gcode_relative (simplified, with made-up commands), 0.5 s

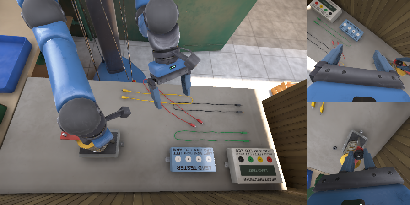R 719 -96 262, 0 0 -100, 92 39 0, 29. L 685 140 369, 58 10 -81, 18 -98 1, 94. Camera 835 -9 780, -33 20 -92, 29 95 10

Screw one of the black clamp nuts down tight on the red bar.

T1 G91 G1 X-0.4 Y0.3 Z0.0 A0.0 B0.1 C-28.6 S1.4
T2 G91 G1 X0.1 Y0.1 Z0.0
